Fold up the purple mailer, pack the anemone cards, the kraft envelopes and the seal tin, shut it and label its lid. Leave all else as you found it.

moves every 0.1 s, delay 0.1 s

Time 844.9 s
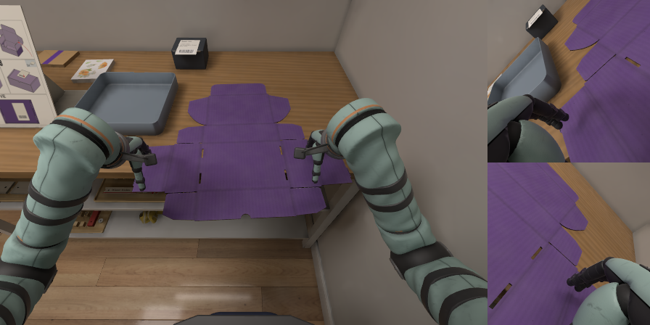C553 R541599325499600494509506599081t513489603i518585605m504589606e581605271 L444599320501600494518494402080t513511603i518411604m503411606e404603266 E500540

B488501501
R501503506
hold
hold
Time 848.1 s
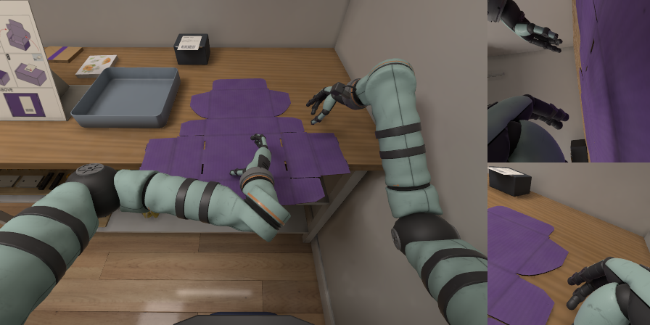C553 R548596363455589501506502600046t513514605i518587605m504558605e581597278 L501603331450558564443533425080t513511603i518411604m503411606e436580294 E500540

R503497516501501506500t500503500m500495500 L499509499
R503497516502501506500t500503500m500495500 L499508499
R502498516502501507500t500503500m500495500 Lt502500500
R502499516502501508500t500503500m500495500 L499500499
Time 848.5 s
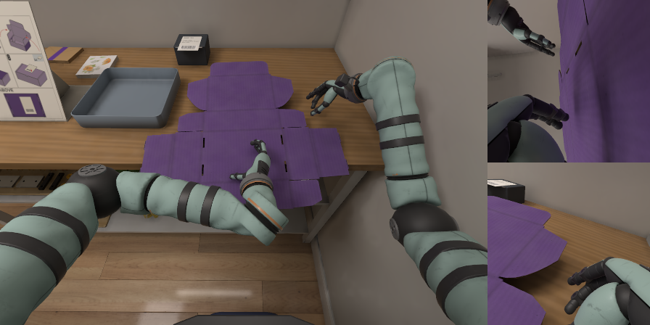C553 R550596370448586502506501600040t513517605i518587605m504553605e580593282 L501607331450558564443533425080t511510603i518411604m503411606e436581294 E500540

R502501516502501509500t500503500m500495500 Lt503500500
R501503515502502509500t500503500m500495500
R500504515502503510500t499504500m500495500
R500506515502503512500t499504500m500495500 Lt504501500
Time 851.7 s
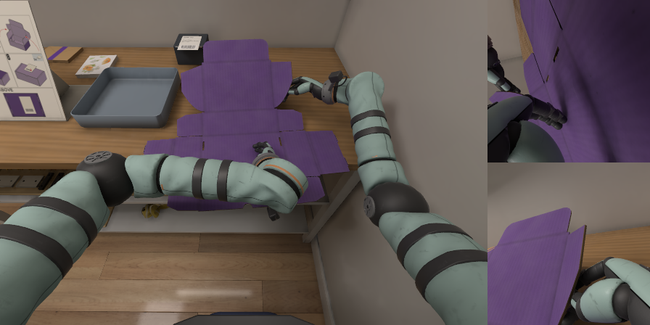C553 R529593378412546486484500599000t515559594i517565606m504534601e567587289 L502607331435561545439493421080t513510603i514413604m503411606e443575296 E500540

R491496477501482494500t502511491i500484496m500494496
R490499477502483493500 Li509499500
R490501476503483492500 Li509496498
R490503475504484491500i499485497 Li510495498
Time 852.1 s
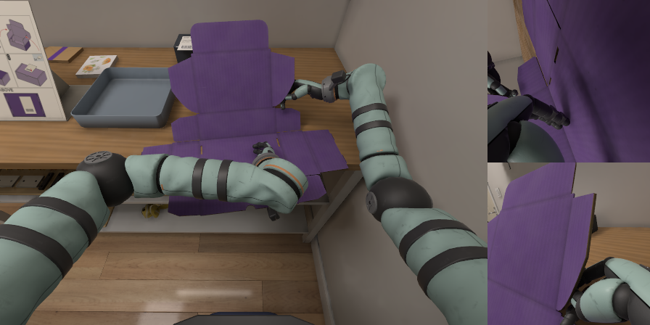C553 R526593368423555467460499592000t516561592i518563605m504530599e568585290 L502607331435561545439493421080t513510603i516416606m503411606e443575297 E500540

R492502474506487489500t502513492m501495499 Li510494498
R494505471507490487500m501498501e499515491 Li510496499
R495508473507492488500t503512492e499517489 Li510497499
R495510477506493489500t503511491e501516490 Li510499500
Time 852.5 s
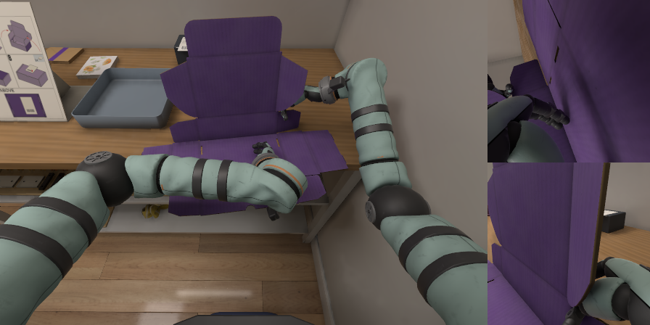C552 R524593358440570462445498583000t515564593i517565605m506522594e568589289 L502607332435561545439493421080t513510603i517415605m503411606e443575297 E500540

R495514481505495489500 Li509500500
R495515485505496491500t503511490m498508507 Li509502501
R496513491502497494500t503511491i499483497m497511510 Li509503501
R496510497499499498500t502507495i499487498m497514512 Li509504501
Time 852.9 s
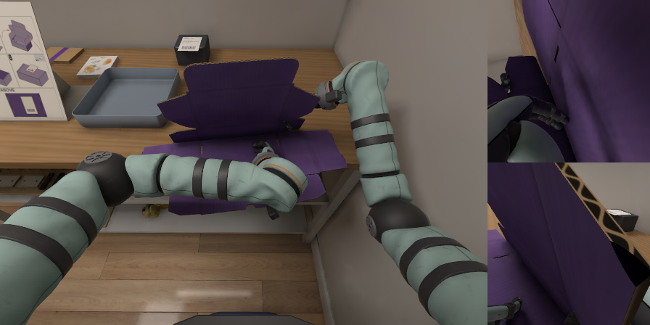C552 R524595351452581466440498580000t515564593i518565605m507516589e570594285 L502607332434561545440493421080t513510603i517415605m503411606e443575298 E500540

R496508500t501503498i499490499m498515513
Rt500499501i500494500m498516514 Li509505501
Rt500495503i500497500m497517514 Li509506501
Rt499491505i500501500m495518513 Li509506502
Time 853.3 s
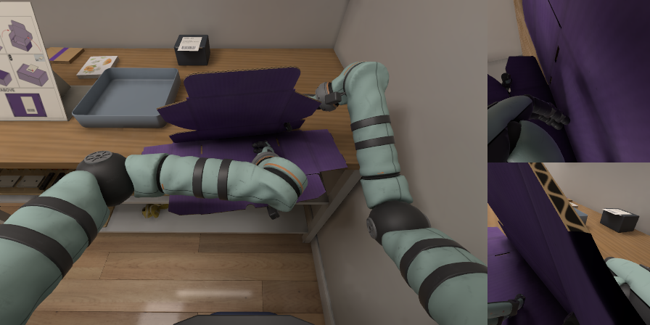C552 R524596351454582467440498580000t515564594i518566606m509516590e570595285 L502607333434561545440494421080t513510603i517416605m503411606e443575298 E500540

Rt498487507i500505500m494519514 Li509507502
Rt498484508i500506500 Li509508502
Rm495523515 Li509506501
R496508501498499500500t498482508i500501500m495524515
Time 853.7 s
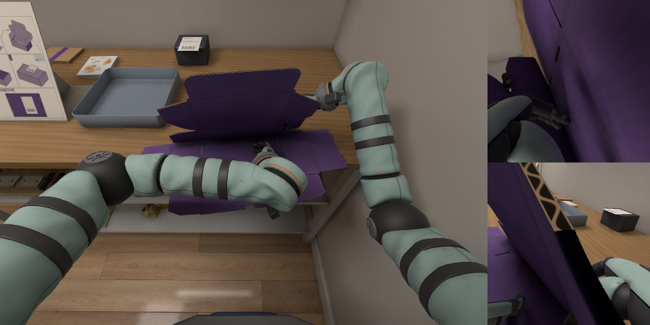C552 R524596351454582467440499580000t516562594i518572606m508516590e570595285 L502606333435561545440494421080t513510603i517416606m503411606e443575298 E500540

R496505506501495500500t498484507i500499500 Li509506501
R495502513504490500500 Li509507501
R495501518507488500500t499489505i500498500m497522515
R497501519510488500500 Li508509502
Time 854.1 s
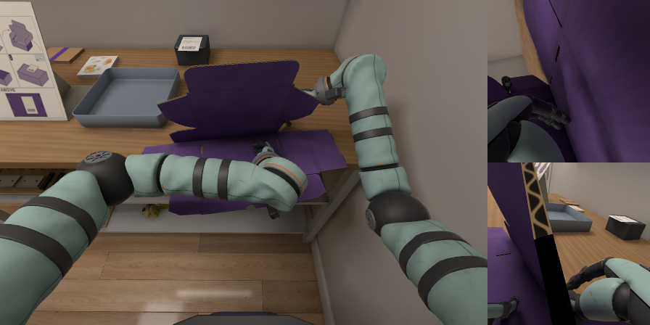C552 R524594354457584467433494574000t515558595i518572606m506519590e569592287 L502606333435561545440494421080t513510603i518416605m503411606e443575298 E500540

R500504518512489501500t499491505i500497500
R502505516515492501500t499494503i500497500m498513508
R508507513516495501500 Li508508501
R513510510517496502500t496495503i500497500m500505503 Li508507501
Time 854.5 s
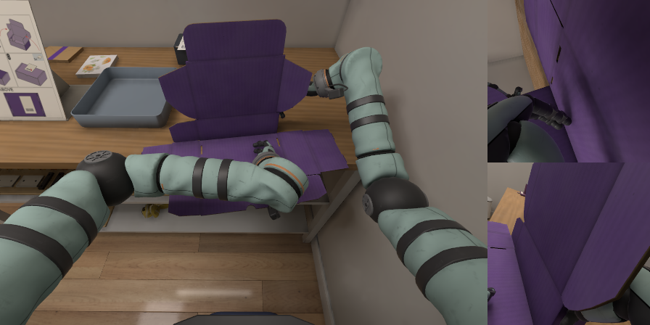C553 R525595361461590479423480560000t519558595i518569606m504534601e566585290 L502606332435561545439494421080t513510603i518417606m503411606e443575297 E500540

R519514508517498502500i500497500m500500501
R525518507517500502500t492492505i500497500m500498499 Li507510502
R528521506516501499500t490490507i500496500 Li507512502
R527523504515502496500t490491510m501495499 Li506512502
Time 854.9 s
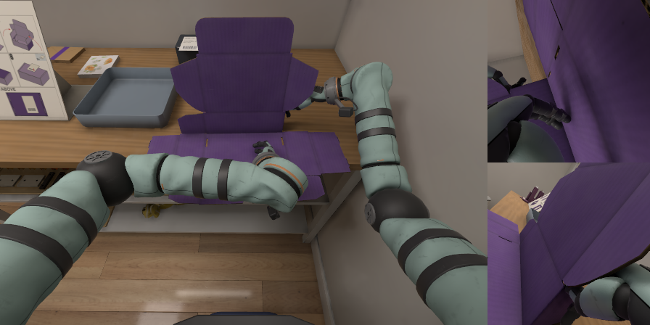C552 R533598366458591502422463550000t526567587i518569606m504536602e569590288 L502606332435561545439494421080t513510603i519415605m503411606e444575298 E500540

R524522497513501495500t489489512i499492500
R518519487510499496500t490483514i500489500m501500500e503524480 Li505510502
R508513480507497500500t490479515i502486500
R501508475505495504500m500504500 Li505507501
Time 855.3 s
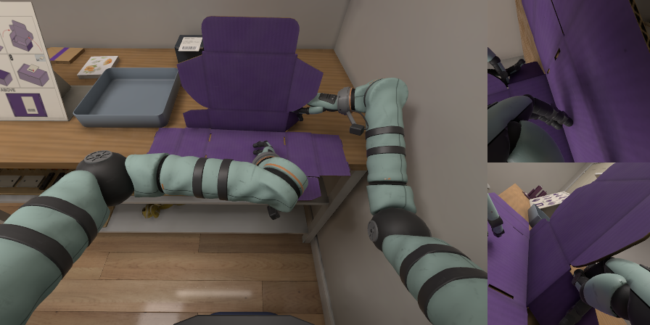C552 R540600363460590519421456541000t524576580i513574605m504530600e572598282 L503606332435561545439494421080t513510603i519420607m503411606e444575298 E500540

R495506476503493506500t492479516i503486500m500503501 Li505506500
R487503480502493506500t492486514i503488500m500498500
R479501484501493504500t493491511i503489500 Li506505501
R473500488500493502500t494495507i503490499m500497500 Li506505501
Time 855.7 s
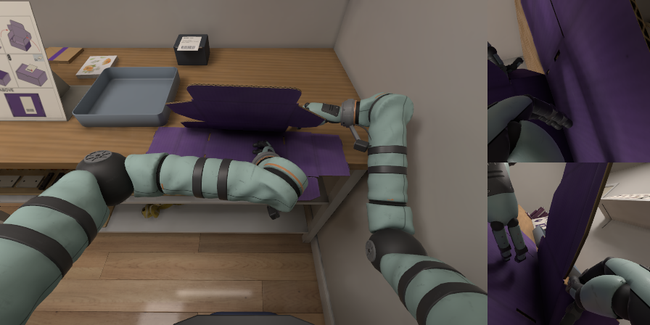C553 R535599352450584521422446531000t523568589i514565605m504531600e570605274 L502606332435561545439494421080t513510603i517422606m503411606e442575297 E500540

R471499494500493500500t494498502i503492499m501500500e496498502 Li506504501
R471500498500494500500t493498500i503492499m501500500e496494506 Li506503501
R474502503499495500500t494501499m500504503
R475504506499495500500t493499500i502492499m497511507 Li507493499
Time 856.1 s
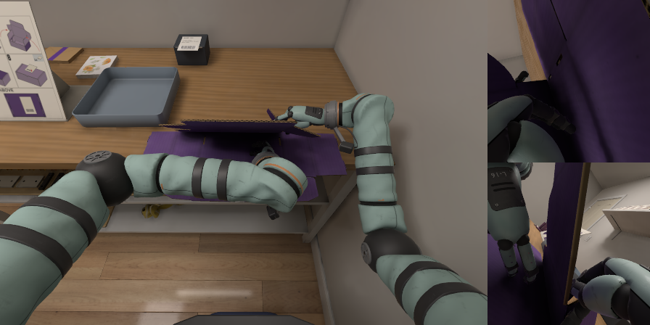C553 R524599350448584516420445524000t523567591i515562605m508521593e568605274 L502606332434561545439493421076t513510603i517432608m503411606e442575297 E500540

R482505505t493498500i502492499m497512508e495495507 Li507490499
R491504502500499500500t493498499i502491499 Li508487498
Ri502491498 Li508485498
Rt493501498i502491498 Li508484498
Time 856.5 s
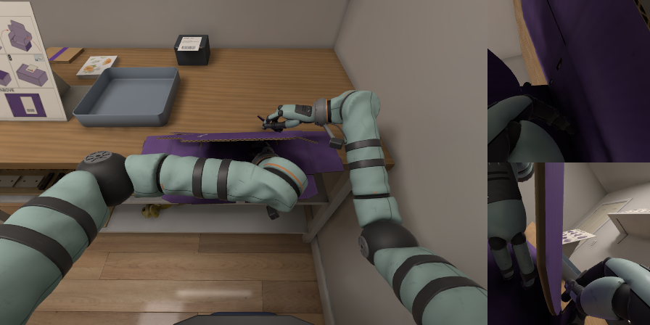C553 R520600352447584514419446520000t523565590i515561605m501520590e567603278 L501606332434560545440493421077t513511603i517432607m503411606e443575297 E500540

R499499500t494501499 L499499500500500500500i509483498
Rt494501499i501492498m504512510 Li509482497
Rt495501499 Li507487497
Rt495502498m503510508 Li506489497
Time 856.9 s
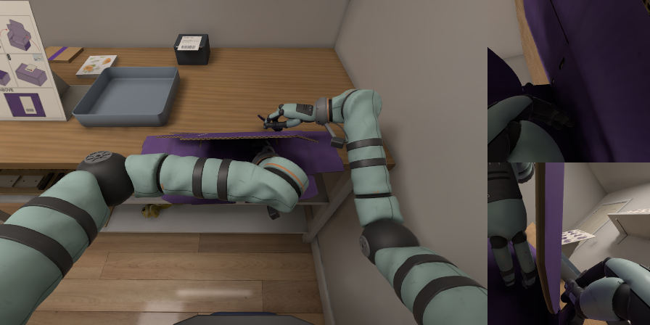C553 R520599352447584513419446520000t523564589i515559604m503521592e568602277 L502606332434560545440494420080t513511603i520421606m503411606e443575297 E500540

Ri501492498m501510508
Rt494496502i501498499m499511508 Li505494498
R497502500t494490507i501504501m497512509 Li504496499
R496503499t493485510i501510501m498513510 L499505498498500500500i503497499
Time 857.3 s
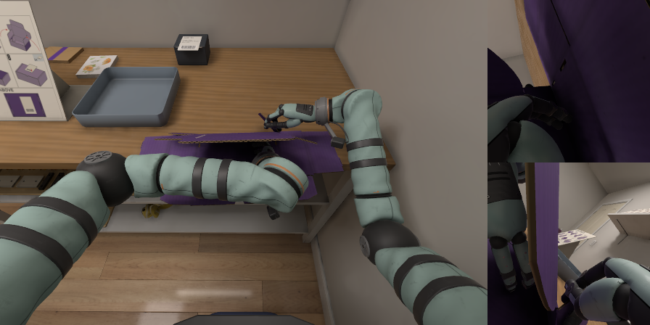C553 R520599352447584513418446520000t523563589i515559604m506524593e568603277 L502606332434560545440494420080t513510603i521416605m503411606e443575297 E500540

R493506498500501500500t492482512i501513502m498514511 L499508497496501501500i503498500
R488508502500500500500t494495504i501499500m499510508 L498508497i503499500
R483511507499498500500t496507494i501483496m499507506e496494506 Li505501501
R484513508t496513492i501481496m501504506e499494507 Li506503501
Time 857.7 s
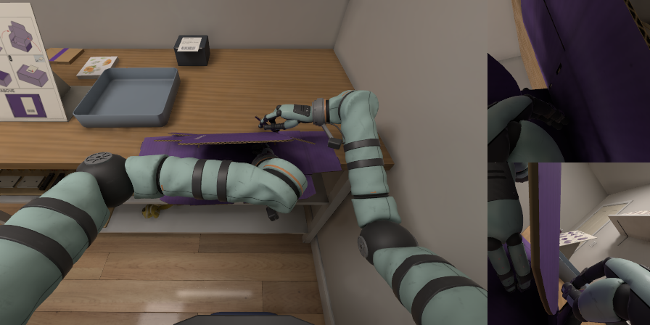C552 R518600353447584514418445518000t523560592i516566605m504523592e566603278 L501607332434561545439492421080t513510603i515415605m503411606e442576298 E500540

R490512506t495507495m501509508
hold
Rt494504496m500512511 Li507504501
Li507505501
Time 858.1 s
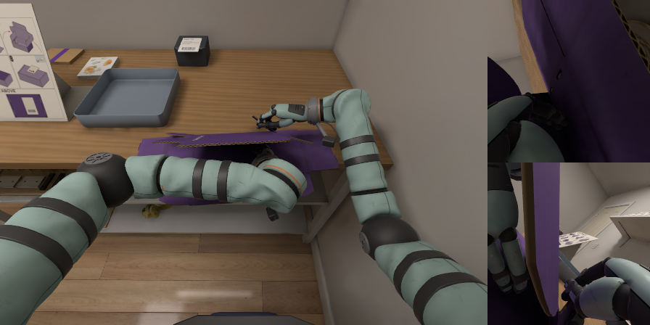C552 R516600354447584513418445517000t524565589i516561604m503520589e567601280 L501607332434561545439492421080t513510603i514416605m503411606e442576298 E500540

Ri501488499 Li508505502
Rt491502499 Li508506502
Rm497510511 Li508506502
R493511502497501500500t491505500i500487498m497507511 Li509505501
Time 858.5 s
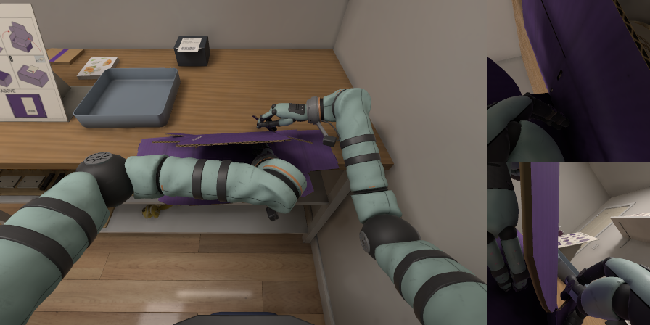C552 R516600354447584514418445516000t527567587i517561605m508521589e567601280 L501607332434561545439493421080t513510603i515417606m503411606e442576298 E500540

hold
Rt492506497
Rt492502495m498514511 L498505500i510506501
R496510502t492502495
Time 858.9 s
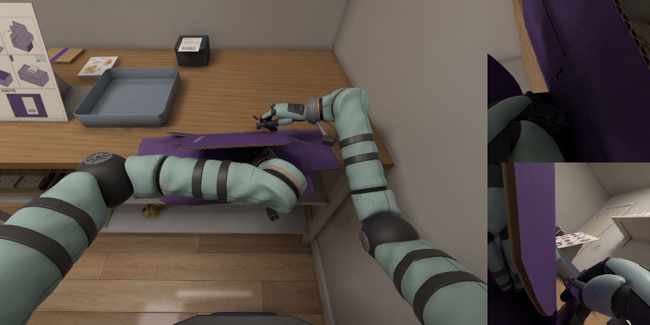C552 R516600354447584513418446517000t525568590i516560605m506517588e567600281 L502607332435561545439493421080t513510603i515416605m503411606e442576298 E500540

Rt492501497 Li510507501
R497509501t493499501m497511511 Lt500492502i506509503m500502500
R502503498498504500500t490488508i501491498m496515513 Lt500486501i503510501m500508499
R510497495498506500500t489470516i501497500m496532518 Lt500484501i503512500m500511499
